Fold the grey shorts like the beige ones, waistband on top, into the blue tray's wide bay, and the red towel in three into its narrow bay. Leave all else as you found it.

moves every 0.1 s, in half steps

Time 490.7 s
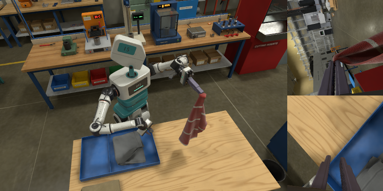C544 R504811456530591529433542439024e409751427 L582684439549518414499598520004e574705559

E411500
E383500
E367500
E365500
E377500
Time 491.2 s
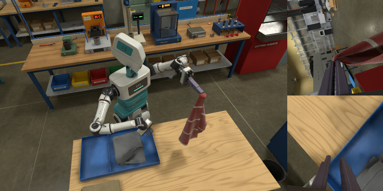C544 R504811456530591529433542439024e409751427 L582684439549518414499598520004e574705559

E402500
E438500
hold
hold
hold
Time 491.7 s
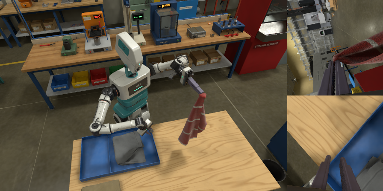C544 R504811456530591529433542439024e409751427 L582684439549518414499598520004e574705559

hold
hold
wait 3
R504486493507510498500 L496500502500504500500
R506470484517518496500 L490498502500506500500
R506466481520522496500 L490498502500506500500
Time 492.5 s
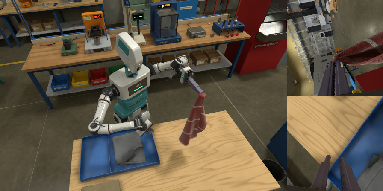C544 R505807454535588533429548449024e407750427 L580683439546518413500598520004e575705560

R507466482520522496503 L490500502500508500500
R509466484520522496500 L492500503500508500500
R509466484521522494500 L493500502500506500500
R507468485521522494500 L489500501500506500500
R507466485520522496500 L489498501498508499500
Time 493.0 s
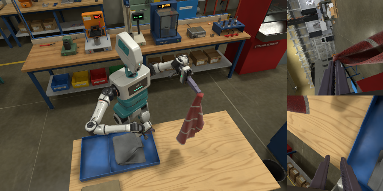C544 R507798450546579540423558475027e402750428 L578683440540518410501598520004e576706561

R510466485520522496500 L490498502497508500500
R510466485520522496500 L492500503499508502500
R509468487520522496500 L492500503500508500500
R509466487520522496503 L490498502500508500500
R509466487520522496500 L490498502500506500500
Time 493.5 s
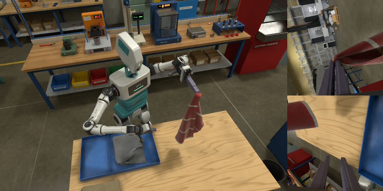C544 R510788446558569543423563503027e397750429 L575683440533518407502598520004e577708563

R509468487520522496500 L492500503500506500500
R509468489520522496500 L490500502500508500500
R509466489520522496500 L490498502500508500500
R509468489520522496500 L492500503500508500500
R509468489521520494500 L492500503500508500500
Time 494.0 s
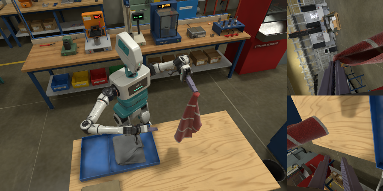C544 R512779443569559542428563530030e393750431 L573683441527518405504598520004e578709565

R510466488524516497500 L490500502500506500500
R510466488525512498500 L490498502498506499500
R511468491528512498500e504496498 L490500502498508499500
R509468492528512498503 L492500503500508500500
R511466491528510498500 L492498503500508500500
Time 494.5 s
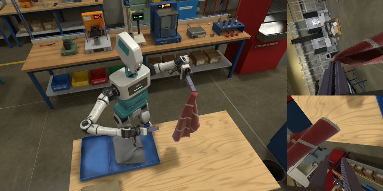C544 R515770440576546546435553554030e393749431 L570683442521518404505598519004e579710566

R512468492528510498500 L490498502500508500500
R512468492527512499500 L493500502500506500500
R512468492525512498500 L493500502500506500500
R511466494527510497500 L492500503500508500500
R512468492528510498500 L492500503500508500500
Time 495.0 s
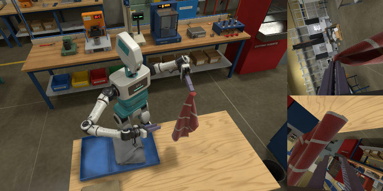C544 R518761437581533548442538572033e394750430 L568683443514518403507598519004e580712567

R514468493528512498500 L492500503500506500500
R514468496528512498500 L492500503500506500500
R512468495528510498500 L492498503498508499500
R514468493528510498500 L492500503499508502500
R514468493527512497500 L492500503500508500500
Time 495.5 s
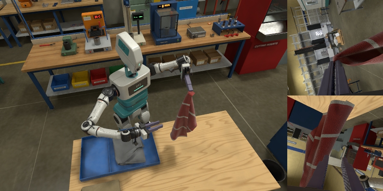C544 R522752436587518547451517585033e394751430 L566683444508518402507598519004e581713568

R514468496525512498500 L490500502500508500500
R513468498527510499500 L492498503500506500500
R513470498525510498500 L492500503500506500500
R508482497517506499500
hold
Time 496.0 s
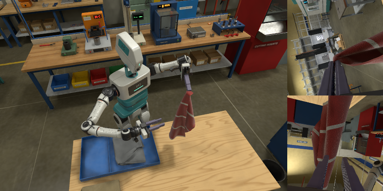C544 R525746435590509542458499591033e394752431 L564683444503518402509598518004e581714569

hold
hold
hold
hold
hold
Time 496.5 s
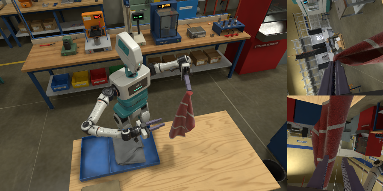C544 R525746435590509542458500591033e394752431 L564683444503518402509598518004e581714569

hold
hold
hold
hold
hold
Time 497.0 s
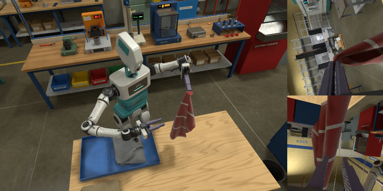C544 R525746435590509542457500591033e394752431 L564683444503518402509598518004e581714569

hold
hold
hold
hold
hold
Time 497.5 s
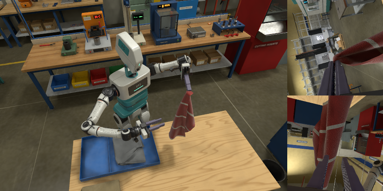C544 R525746435590509542458500591033e394752431 L564683444503518402509598518004e581714569

hold
hold
hold
hold
hold
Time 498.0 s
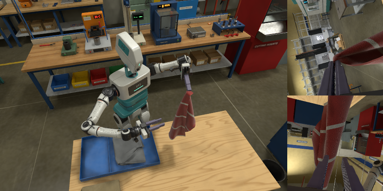C544 R525746435590509542457500591033e394752431 L564683444503518402509598518004e581714569

hold
hold
hold
hold
hold
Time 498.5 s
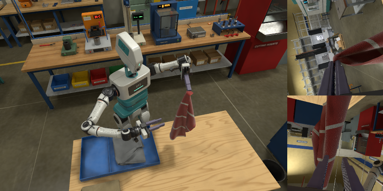C544 R525746435590509542457500591033e394752431 L564683444503518402509598518004e581714569

hold
hold
hold
hold
hold
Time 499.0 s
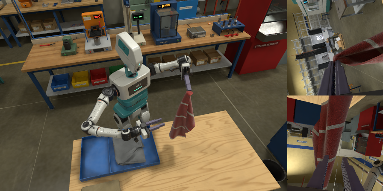C544 R525746435590509542457500591033e394752431 L564683444503518402509598518004e581714569

hold
hold
R512486505501504498500 L504500498500494500500
R523474510500506497500 L511500496500486500500
R529470512498508499500 L511500496500484500500e492482501
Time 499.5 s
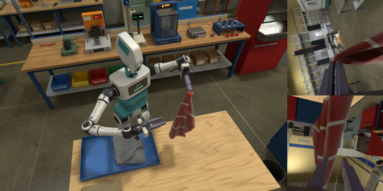C544 R528742436591508540460500592033e395751430 L565683444509518402507598519004e581713568

R529470509500508500500e514478493 L511500496500484500500
R529470509501508498500e517476493 L511498496498484499500
R528470511501508498500 L511500496498484499500
R528472511501506498500 L511500496500484500500
R528470511501506498500 L511500496500484500500
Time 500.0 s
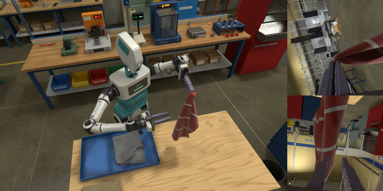C544 R536734439594507534466500594033e400746428 L568683443524518404505598519004e579709567

R529470509501508498500 L512500495500484500500
R528470508498508499500 L512500495500484500500
R528470511498508499500 L511498496500484500500
R528470511501508498500 L511500496500484500500
R528470511501506498500 L513500498500484500500
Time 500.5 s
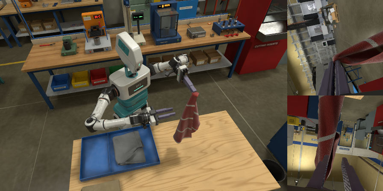C544 R544726442596505527473500596033e405738427 L572683441538518409502598520004e576706563

R529472509501506498500 L511500496500484500500
R528472508500508497500 L511498496500482500500
R528470508498508499497 L511500496500482500500
R528470511500508500500 L511500496500484500500
R529470509501508498500 L511500496500484500500
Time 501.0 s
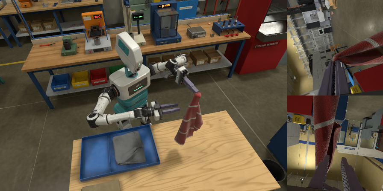C544 R552718445598504520480500598030e411727428 L575683440552518416498598520004e572702558

R528470511501506498500 L511500496498484499500
R525474508500506500500 L511498496498486499500
R516484506 L507500498499492502500
R506494502 L503498500499496502500
hold
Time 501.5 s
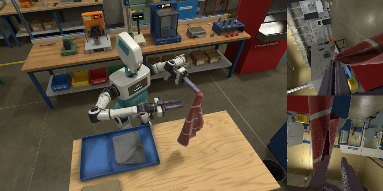C544 R556713446598504517483500599030e415717430 L577683440559518421496598519004e569701554

L498500499
hold
hold
hold
hold
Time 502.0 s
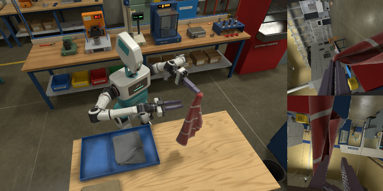C544 R556713446598504517483500599030e415717430 L577683440559518421496598519004e569701554

hold
hold
hold
hold
hold
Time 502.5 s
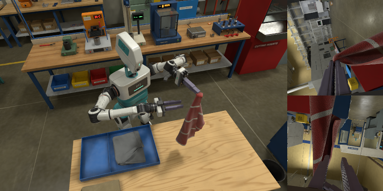C544 R556713446598504517483500599030e415717430 L577683440559518421496598519004e569701554

hold
hold
hold
hold
hold
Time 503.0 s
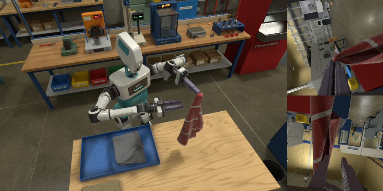C544 R556713446598504517483500599030e415717430 L577683440559518421496598519004e569701554

hold
hold
hold
hold
hold
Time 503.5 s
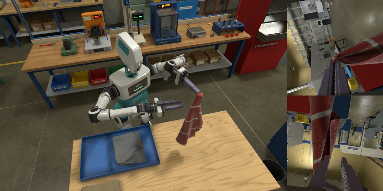C544 R556713446598504517483500599030e415717430 L577683440559518421496598519004e569701554

hold
hold
hold
hold
hold
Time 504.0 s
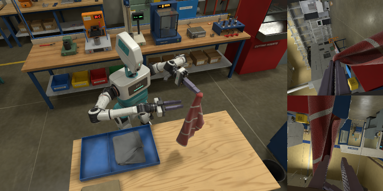C544 R556713446598504517483500599030e415717430 L577683440559518421496598519004e569701554

hold
hold
hold
hold
hold
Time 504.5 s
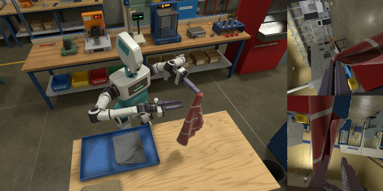C544 R556713446598504517483500599030e415717430 L577683440559518421496598519004e569701554

hold
hold
hold
hold
hold
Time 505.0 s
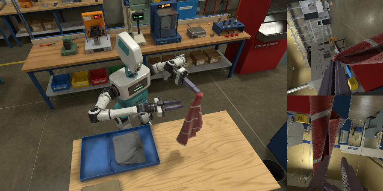C544 R556713446598504517483500599030e415717430 L577683440559518421496598519004e569701554

hold
hold
hold
hold
hold
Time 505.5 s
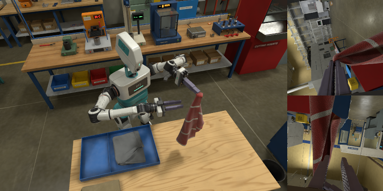C544 R556713446598504517483500599030e415717430 L577683440559518421496598519004e569701554

hold
hold
hold
R503500500
R511502502
R523506504
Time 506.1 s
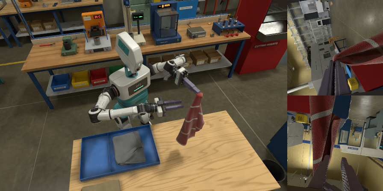C544 R557713446598504517483500599030e416717430 L577683440559518421496598519004e569701554

R530508505
R530510505501498498500
R527510502
R524512502
R524512502498498499500
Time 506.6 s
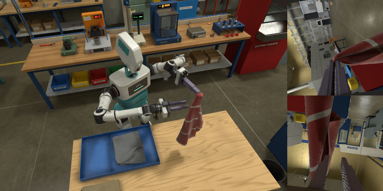C544 R565716447598503518482500598030e424719429 L577683440559518421496598519004e569701554

R524514505
R526516504500498500500
R526518504
R521520503500496500500
R519522503
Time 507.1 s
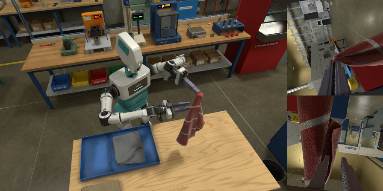C544 R572720448598503521479500598030e431726428 L577683440559518421496598519004e569701554

R511524499500498500500
R506524500
R503526500
R502526501
R501528498
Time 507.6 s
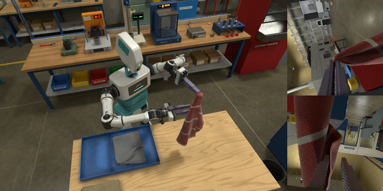C544 R574727448598503522478500598030e433732428 L577683440559518421496598519004e569701554

R501530498
R501532498
R500530500
R500518500
R500506500
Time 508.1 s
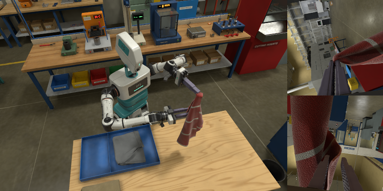C544 R574735448598503522478500598030e433738427 L577683440559518421496598519004e569701554

hold
hold
hold
hold
hold
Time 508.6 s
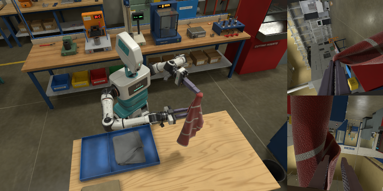C544 R574735448598503522478500598030e433738427 L577683440559518421496598519004e569701554

hold
hold
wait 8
R500500500500500500470
hold
hold
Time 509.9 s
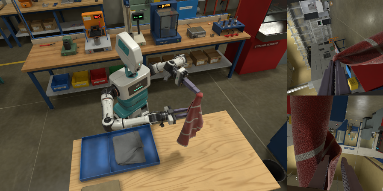C544 R574735448598503522478500598030e433738427 L577683440559518421496598519004e569701554

hold
hold
hold
hold
hold
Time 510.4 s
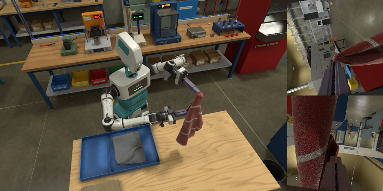C544 R574735448598503522478500598003e433738427 L577683440559518421496598519004e569701554

hold
hold
hold
hold
hold
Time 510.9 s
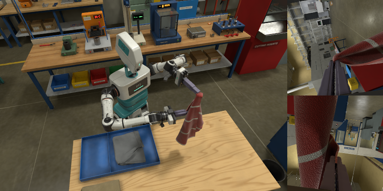C544 R574735448598503522478500598003e433738427 L577683440559518421496598519004e569701554

hold
hold
hold
hold
hold
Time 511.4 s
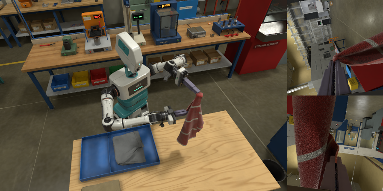C544 R574735448598503522478500598003e433738427 L577683440559518421496598519004e569701554

hold
hold
hold
hold
hold
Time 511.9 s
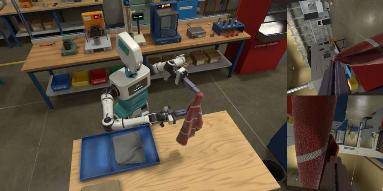C544 R574735448598503522478500598003e433738427 L577683440559518421496598519004e569701554

hold
hold
hold
hold
hold
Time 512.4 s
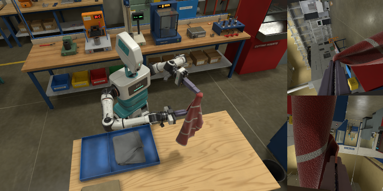C544 R574735448598503522478500598003e433738427 L577683440559518421496598519004e569701554

Re503512500
Re503524500 Le497496503
Re504528498
Re504532501 Le500496500
Re509538502
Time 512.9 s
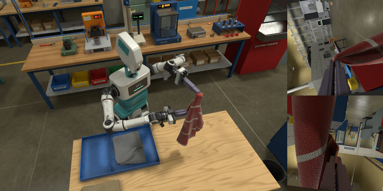C544 R574735448598503522478500598003e434744427 L577683440559518421496598519004e569700555

Re507542504
R500500500e513546506
Re513552509
R497500500e512552510 L499502502500500503500
R481494494494504500500e495526503 L498500506496502510500
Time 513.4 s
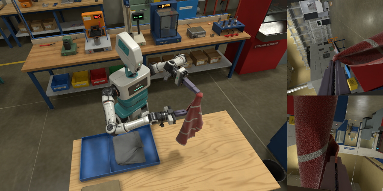C544 R573735448598503521479501598003e437757429 L577683440558519421495598519004e569700555

R467492492487506502500 L495500512491502519500
R460490492485506503500 L494502516490502523500
R461490490483508504500 L494504516492502525500
R464490490483508504500 L495504515492502525500
R463488491485508503500 L494502516492502525500
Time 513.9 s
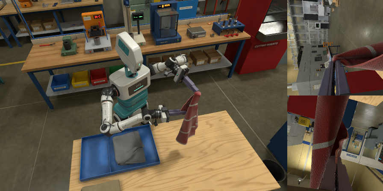C544 R563732445599509513485514598003e428754427 L575684444552524418473596511004e572702557

R463488491485506503500 L494502516492502525500
R464488493485506503500 L494502513493500523500
R466488494483508504500 L495504515493500523500
R467488492483508504500 L494502516492502525500
R467488492485508503500 L494502516490502523500
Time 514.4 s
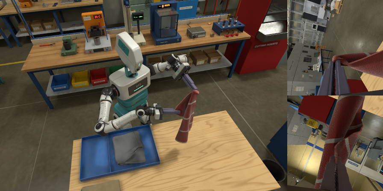C544 R553729443599513505492528596003e419750426 L573685448545529415452588505004e575705560

R468488494486508504500 L494502513490502523500
R468486494485508503500 L494504513492502525500
R471486494485506503500 L493504515492502525500
R473488495483506504500 L493504515492502525500e508508518
R473486495483508504500 L494504513492502525500
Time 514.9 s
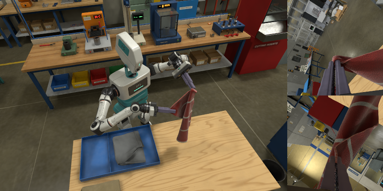C544 R545725441599516496497542591003e413747426 L572686452536531412434575499004e577708564

R473486495485508503500 L494502513492502522500
R476486495485508503500 L494502513492502522500
R476486495485508503500 L493504515492502525500
R477484496485508503500 L493504515492502525500
R479484497485506505500 L493504515495500524500
